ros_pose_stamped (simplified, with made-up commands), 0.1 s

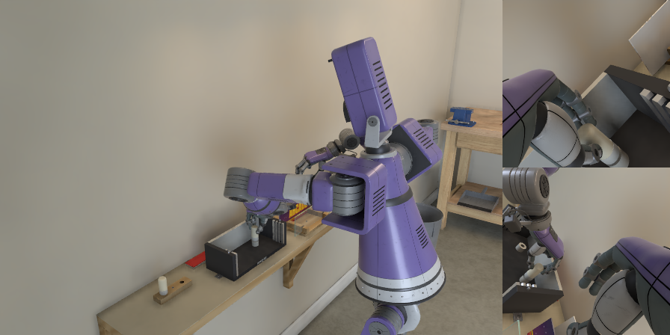R 391 -210 263, 36 11 -93, 56 77 31, 44, tips 15 17 124, 24 76 125, 6 76 125, -10 40 66. L 500 -12 89, 25 0 -97, -92 29 -24, 20, tips 16 -30 124, 24 -65 125, 6 -64 126, -10 -42 56. Base. Camera -498 1185 941, 60 -71 -36, -77 -64 -3
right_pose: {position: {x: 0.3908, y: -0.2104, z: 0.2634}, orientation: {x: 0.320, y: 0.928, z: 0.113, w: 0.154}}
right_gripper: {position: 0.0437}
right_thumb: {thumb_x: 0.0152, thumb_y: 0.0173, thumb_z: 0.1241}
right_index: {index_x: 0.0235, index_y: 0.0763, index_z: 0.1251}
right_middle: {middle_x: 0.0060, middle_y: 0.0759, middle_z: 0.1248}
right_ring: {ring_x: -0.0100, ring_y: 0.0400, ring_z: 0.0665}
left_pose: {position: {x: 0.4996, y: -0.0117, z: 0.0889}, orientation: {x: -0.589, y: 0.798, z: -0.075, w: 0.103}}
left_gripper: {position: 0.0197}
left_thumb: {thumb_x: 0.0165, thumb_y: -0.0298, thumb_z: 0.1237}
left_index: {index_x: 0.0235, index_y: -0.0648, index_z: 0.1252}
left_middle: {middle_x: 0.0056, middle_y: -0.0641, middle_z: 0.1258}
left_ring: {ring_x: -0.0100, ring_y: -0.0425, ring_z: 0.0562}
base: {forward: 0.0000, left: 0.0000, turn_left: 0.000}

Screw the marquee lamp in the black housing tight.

right_pose: {position: {x: 0.3913, y: -0.2106, z: 0.2633}, orientation: {x: 0.320, y: 0.928, z: 0.113, w: 0.154}}
right_gripper: {position: 0.0442}
right_thumb: {thumb_x: 0.0153, thumb_y: 0.0170, thumb_z: 0.1242}
right_index: {index_x: 0.0234, index_y: 0.0764, index_z: 0.1251}
right_middle: {middle_x: 0.0060, middle_y: 0.0761, middle_z: 0.1249}
right_ring: {ring_x: -0.0100, ring_y: 0.0400, ring_z: 0.0666}
left_pose: {position: {x: 0.5010, y: -0.0120, z: 0.0889}, orientation: {x: -0.390, y: 0.912, z: -0.052, w: 0.121}}
left_gripper: {position: 0.0049}
left_thumb: {thumb_x: 0.0166, thumb_y: -0.0476, thumb_z: 0.1183}
left_index: {index_x: 0.0220, index_y: -0.0549, index_z: 0.1222}
left_middle: {middle_x: 0.0055, middle_y: -0.0547, middle_z: 0.1214}
left_ring: {ring_x: -0.0099, ring_y: -0.0421, ring_z: 0.0569}
base: {forward: 0.0001, left: -0.0002, turn_left: 0.000}
